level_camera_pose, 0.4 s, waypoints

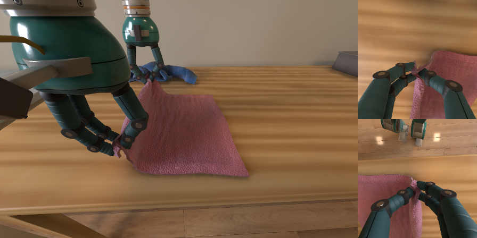R -95 145 127, 0 100 1, -100 0 -4, 0, tips 0 -13 145, 12 5 147, -12 4 147. L -96 146 385, 0 100 0, 100 0 4, 2, tips 0 10 145, 12 -10 145, -12 -7 147. Base. Head 14 39. Camera 229, 0 63 78, 100 0 0
R476536282500600501400500496000t500500500i500500500m500500500 L476536346500600500600500504002t500500500i500500500m500500500 B500500500 E500500

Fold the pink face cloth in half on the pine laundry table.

R487531282500600501400500496000t500511495i500491496m500491496 L486532347500600500600500504000t500491496i500505498m500511495
